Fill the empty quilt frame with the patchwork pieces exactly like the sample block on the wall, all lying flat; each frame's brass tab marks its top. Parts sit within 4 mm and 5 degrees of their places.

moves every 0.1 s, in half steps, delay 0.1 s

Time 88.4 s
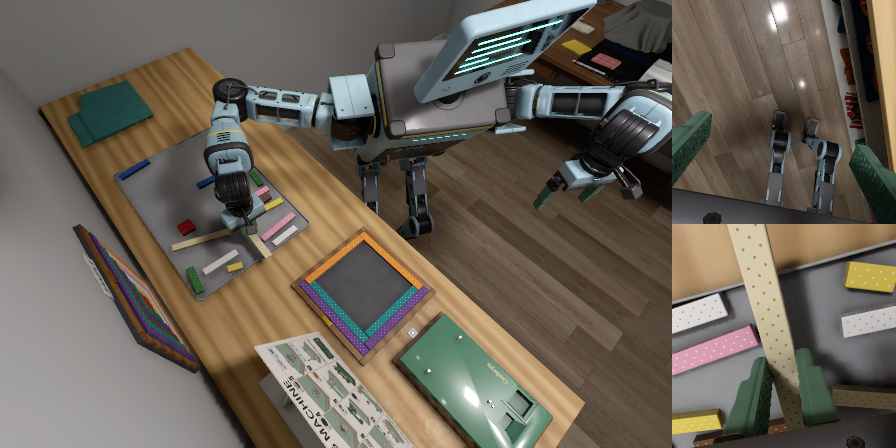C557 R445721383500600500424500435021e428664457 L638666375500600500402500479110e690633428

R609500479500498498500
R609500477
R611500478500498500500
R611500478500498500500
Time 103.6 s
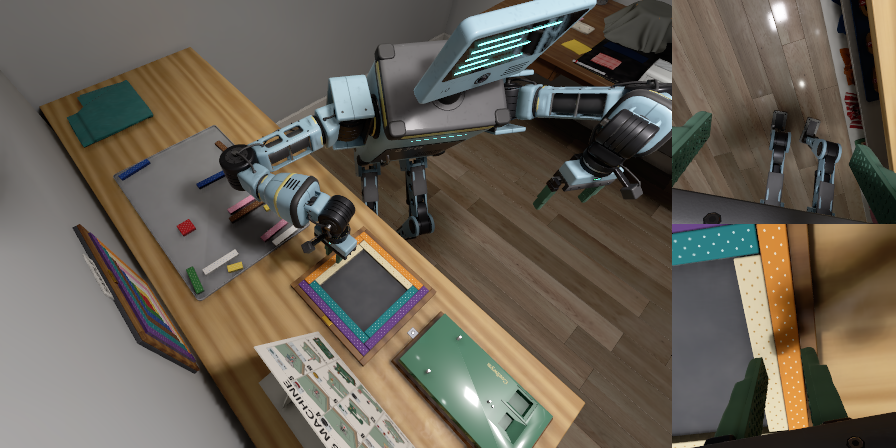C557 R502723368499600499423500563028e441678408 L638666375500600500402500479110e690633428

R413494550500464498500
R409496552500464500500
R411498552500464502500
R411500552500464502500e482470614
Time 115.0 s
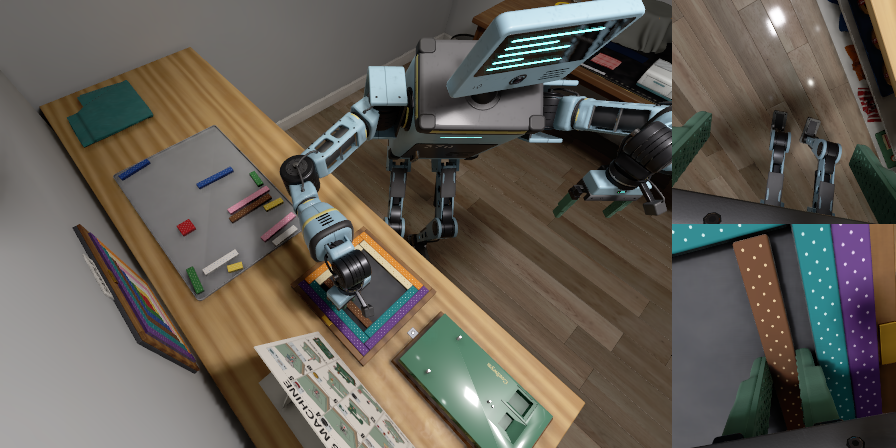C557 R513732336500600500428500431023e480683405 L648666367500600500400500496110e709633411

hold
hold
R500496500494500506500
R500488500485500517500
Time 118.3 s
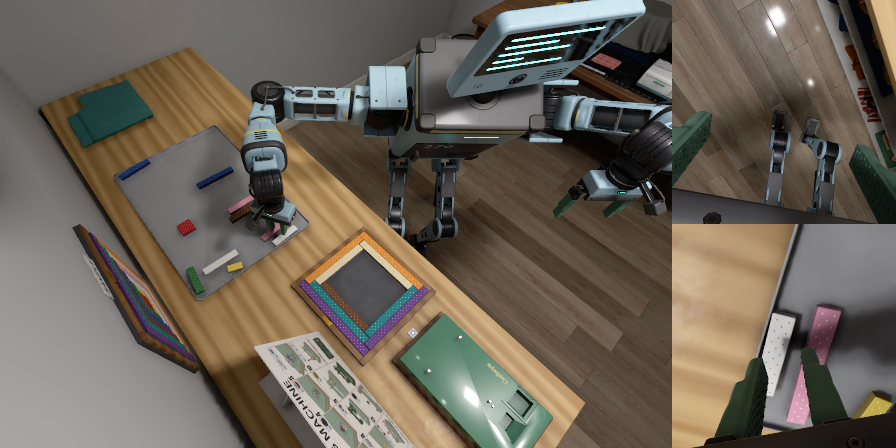C557 R460723389501600500405501532028e453669466 L648666367500600500400500496110e709633411

R434506567502538500500
R434508567502538500500
R436510564500538500500
R444514554500532500500
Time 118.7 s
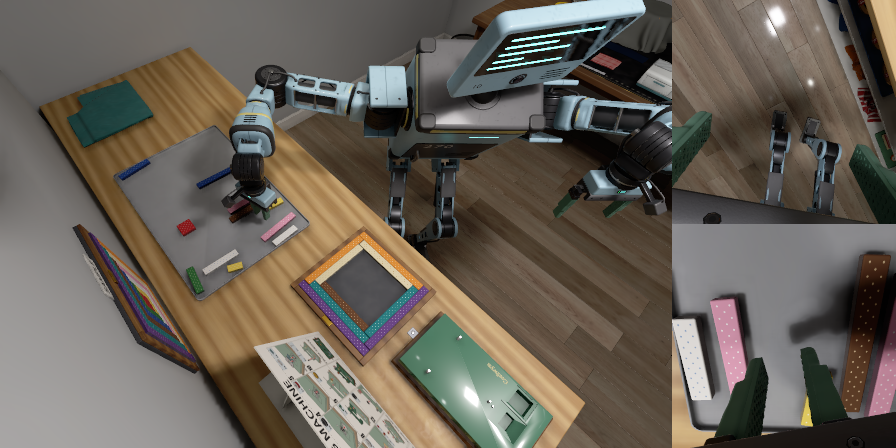C557 R447724404501600500419501558028e455665479 L648666367500600500400500496110e709633411

R457518543500526500500
R474514526500516500500
R485510515500508502500
hold
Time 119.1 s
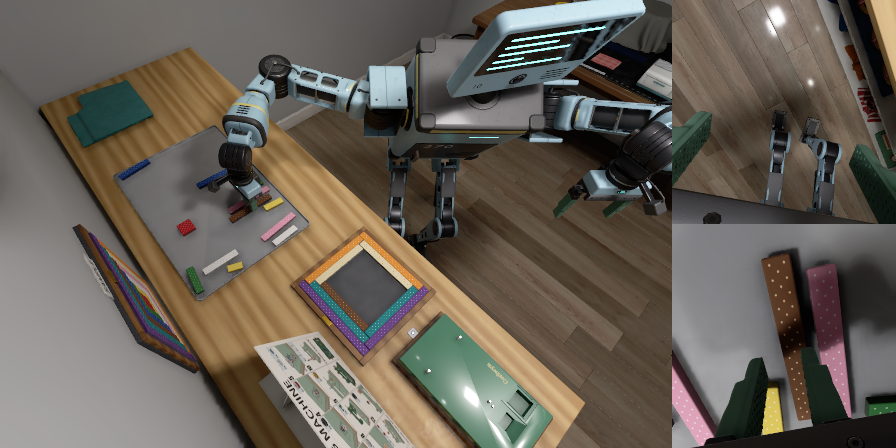C557 R437727413501600499432501573028e457663487 L648666367500600500400500496110e709633411

hold
R500500498
hold
R498500498
R487500489
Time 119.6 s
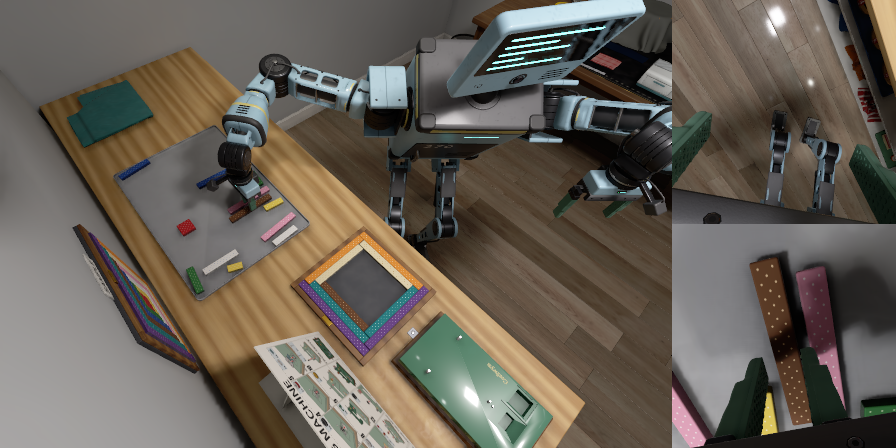C557 R436728414500600499433501574028e457663487 L648666367500600500400500496110e709633411

R474500476
R460504465
R451506457
R453508459
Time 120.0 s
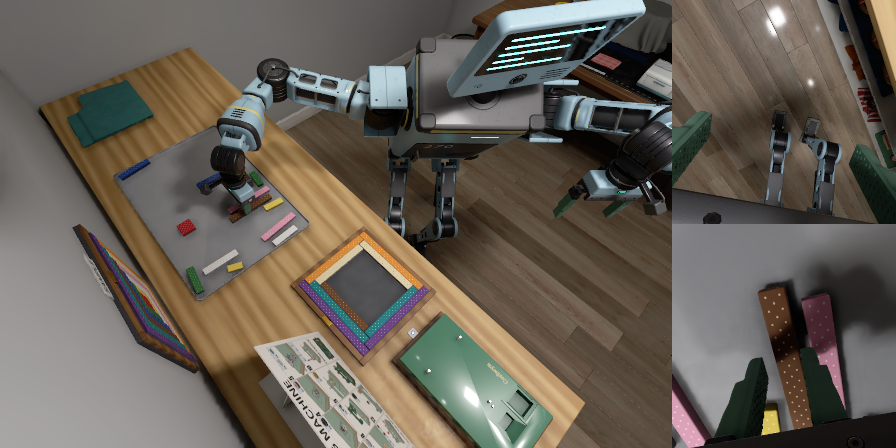C557 R431728409501600499433501574028e455664481 L648666367500600500400500496110e709633411

R462508467500502500500
R474510478
R485512489500500500500
R494516496
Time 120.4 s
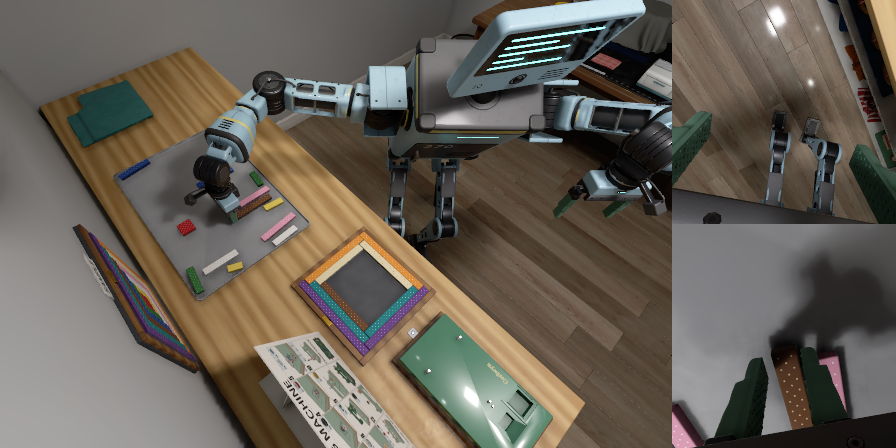C557 R423730402501600500433501574028e454667472 L648666367500600500400500496110e709633411

R498520498
R504514496
R508506493
hold
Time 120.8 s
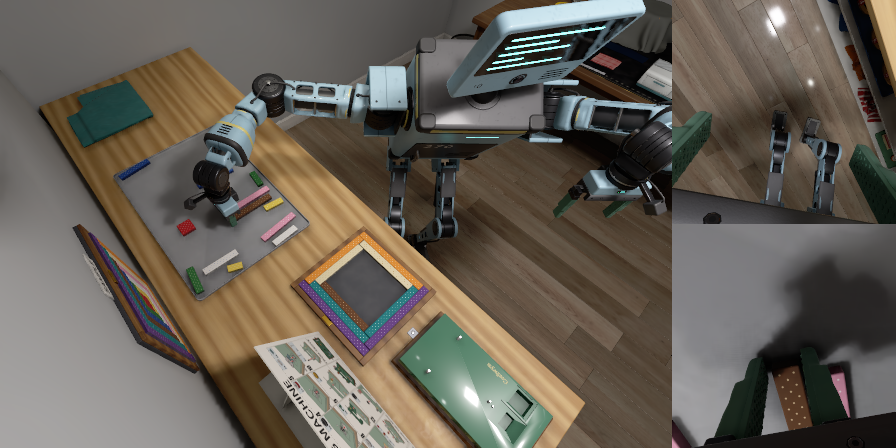C557 R422733401501600500433501574028e454668470 L648666367500600500400500496110e709633411

hold
hold
R509500509
R519502517
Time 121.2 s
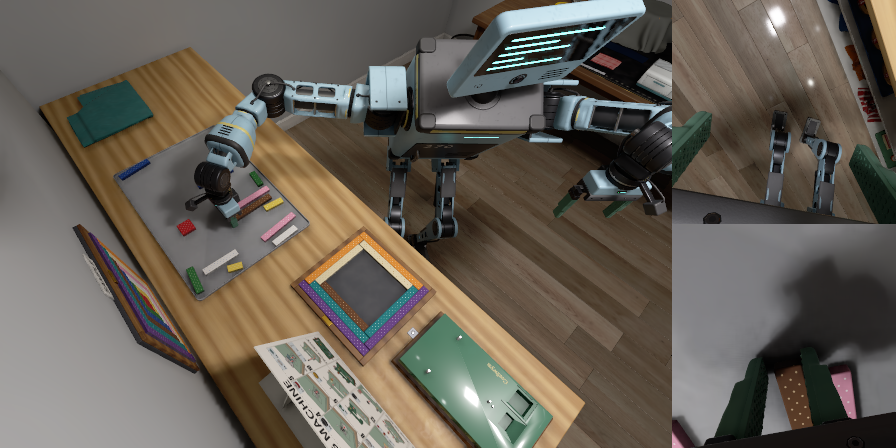C557 R423733401501600500433501574028e454668470 L648666367500600500400500496110e709633411

R528502524e504496536
R532500528
R530498528
R526500524
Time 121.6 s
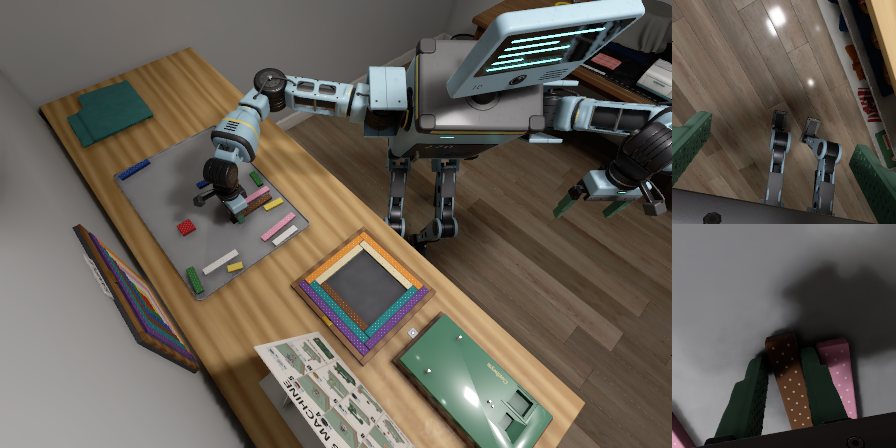C557 R429734406501600500433501574028e455666478 L648666367500600500400500496110e708633411

R515500515
R506500506
hold
hold
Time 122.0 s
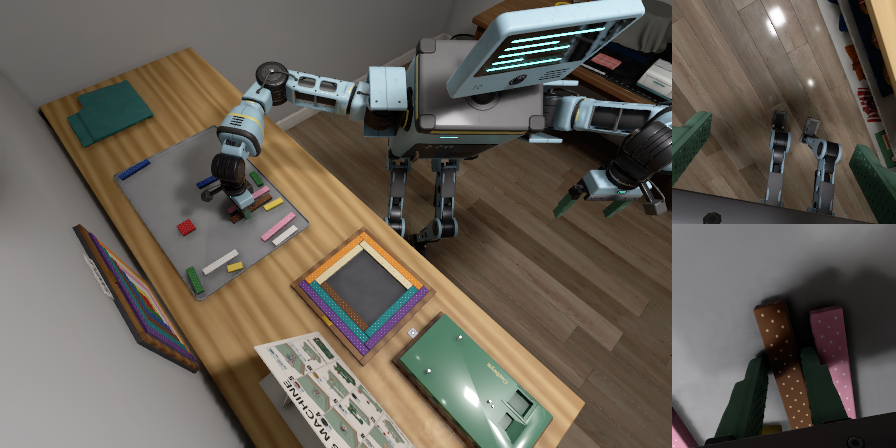C557 R432734409501600500433501574028e455665480 L648666367500600500400500496110e708633411

R500500500500500500487
hold
hold
hold
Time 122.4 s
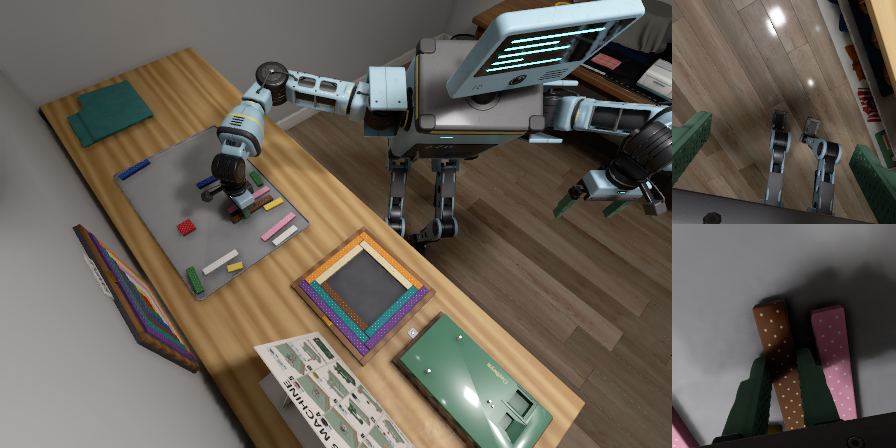C557 R432734409501600500433501574021e455665480 L648666367500600500400500496110e708633411

R498496500500500500491
R498482500
R502466498
R515460489
R532460476
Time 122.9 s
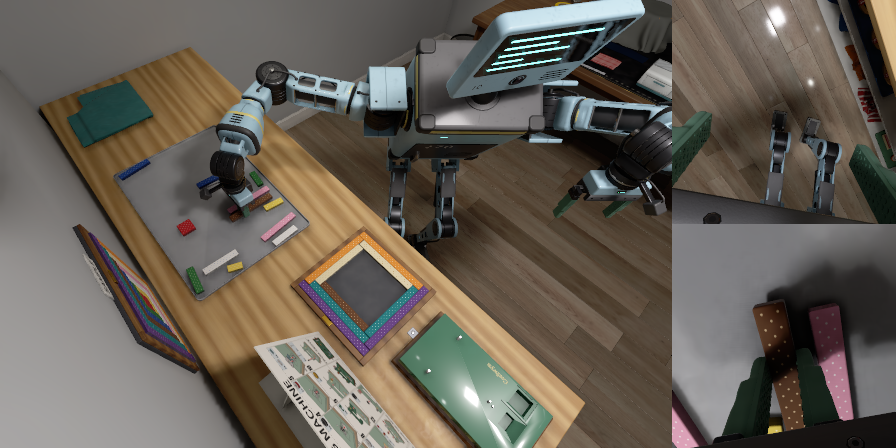C557 R432730409501600500433501574021e455665481 L648666367500600500400500496110e708633411

R551468460
R567476449
R578486443
R586492438
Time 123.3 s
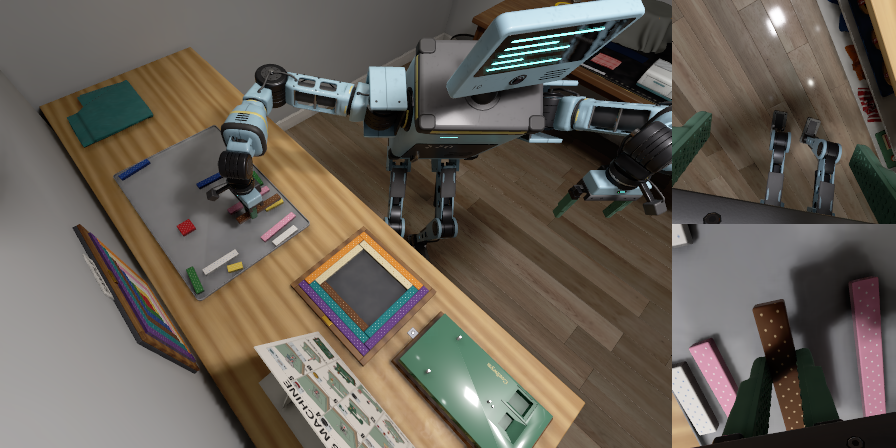C557 R442723401501600500433501574021e455665476 L648666367500600500400500496110e708633411

R588496436500498500500
R588500436
R586500436
R588500436
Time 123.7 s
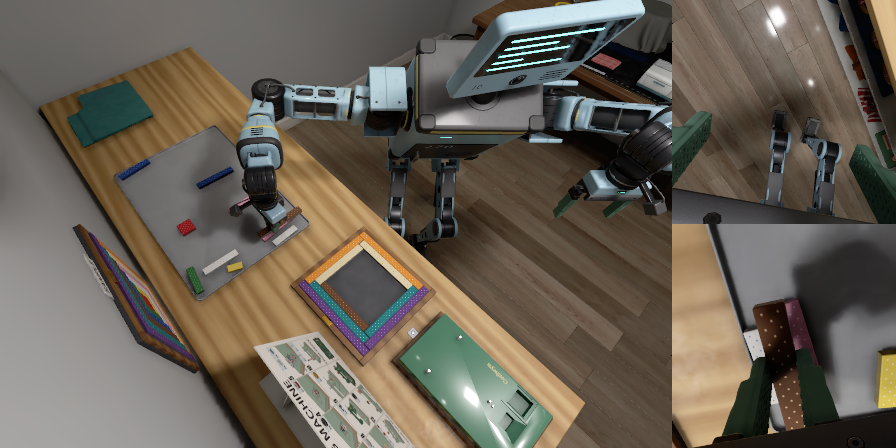C557 R460722388500600500432500574021e453669464 L648666367500600500400500496110e708633411

R586500436
R586500436500498498500e514520417
R586500436e520514416
R586500436
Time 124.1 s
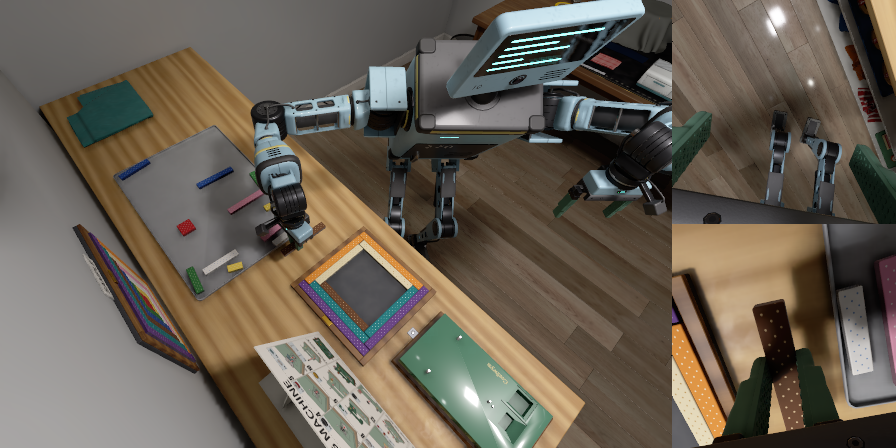C557 R481722372501600500432501573021e457675442 L648666367500600500400500496110e709633411

R588502436
R586500436
R586500438
R586500438
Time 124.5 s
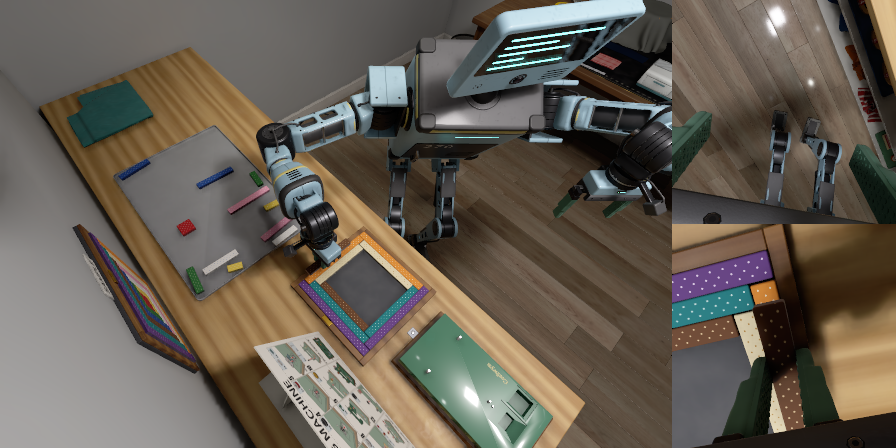C557 R499722358501600500432500573021e465679423 L648666367500600500400500496110e709633411

R586502438500498500500e557504420
R586506436
R586510436
R584514440
